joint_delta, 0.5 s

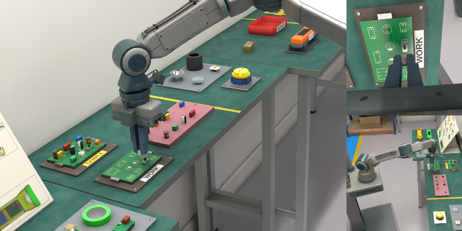R joints -151 -66 -120 81 -59 68 -35, 664 39 64, 1 -1 -100, -96 27 -1, 8. Torso joints 512. Camera 228 1155 700, 27 -86 -42, -96 -27 -7

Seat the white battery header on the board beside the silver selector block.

R472480491486488490517492
